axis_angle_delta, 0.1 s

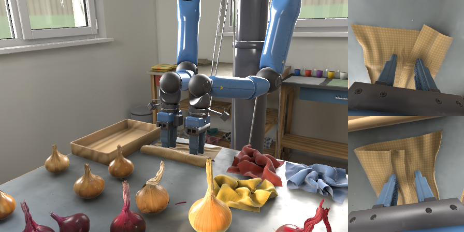R 485 -38 17, 14 2 -99, -98 -12 -14, 36. L 475 74 17, 13 2 -99, 98 12 13, 38. Base. Camera 1262 589 452, -75 -58 -31, -60 80 -3

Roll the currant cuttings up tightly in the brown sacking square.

right position: 0.3 -0.1 -0.6; rotation: -0.08 1.00 0.00 0.4; gripper: 3.6
left position: 0.2 0.0 -0.5; rotation: -0.09 0.96 -0.25 0.4
base: 0.0 0.0 0.0
